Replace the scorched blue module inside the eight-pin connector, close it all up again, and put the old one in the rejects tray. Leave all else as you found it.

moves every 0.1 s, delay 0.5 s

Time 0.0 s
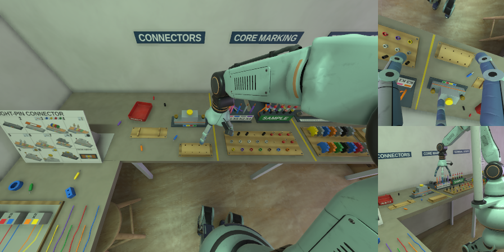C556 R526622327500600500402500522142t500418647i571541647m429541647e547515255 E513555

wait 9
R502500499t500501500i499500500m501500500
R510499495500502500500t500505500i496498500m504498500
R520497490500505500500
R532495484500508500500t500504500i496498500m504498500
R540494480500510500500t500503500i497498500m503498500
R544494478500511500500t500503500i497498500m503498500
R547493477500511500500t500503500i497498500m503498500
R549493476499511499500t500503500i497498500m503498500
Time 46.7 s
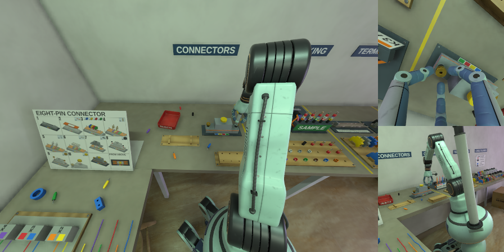C546 R573633388500600500400500502034t500475647i522513647m478512647e544529317 E455545

R500501500t500505500i495497500m505497500
Rt500502500i497499500m502499500
Rt500505497i494497496m507496496
Rt500510495i488493493m513493493
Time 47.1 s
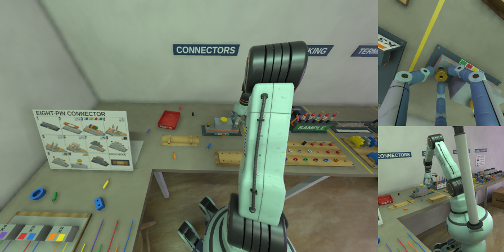C546 R573637388500600500400500502030t500478647i520512647m480511647e544530319 E455545

Rt500513493i484491490m517490490
R500499500i485491492m516491491
R500496500
R500493500
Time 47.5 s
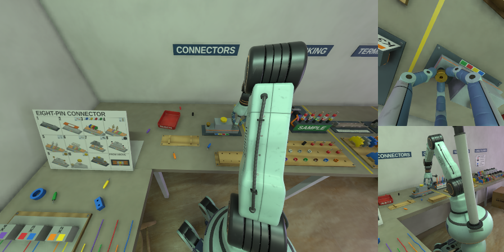C546 R573637388500600500400500502023t500481647i517510647m483510648e544530319 E455545

R500492500
R500493500
R500495500
hold
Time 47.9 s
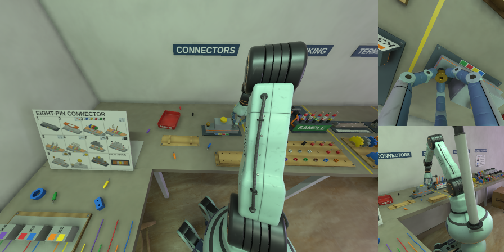C546 R573637388500600500400500502020t500483646i516509646m484509646e544530319 E455545

hold
hold
R500492496500506500500
R501485491500515500500
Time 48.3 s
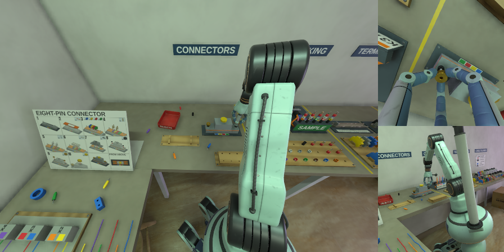C546 R573634388500600500400500502020t500483646i516509646m484509646e544529318 E455545

R502488481500530500500
R503496473500544500500
R504499470500550500500
R504500469499551500500
R503506471499548500500
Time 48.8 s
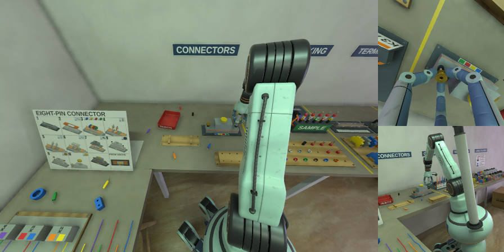C546 R573633387500600500400500505020t500483646i516509646m484509646e544529317 E455545

R503513475499542500500
R502522485499526500500
R501529495500510500500
R500532499
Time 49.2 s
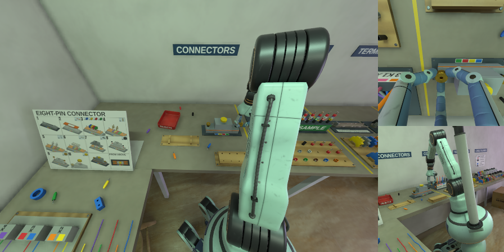C546 R574629377500600501420499560020t500483646i516509646m484509646e542523309 E455545

R499529500
R499521500
R500514500
R500510500
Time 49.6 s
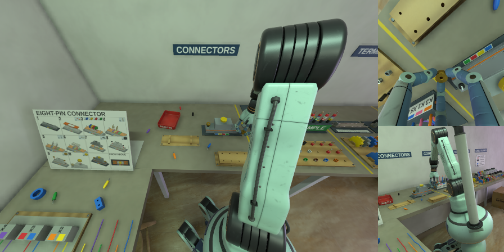C546 R576635367500600500466500594020t500483646i516509646m484509646e542521306 E455545

R500508500
hold
Rt500509496i489493494m513493493
R500500500t500503499i496497498m504498498
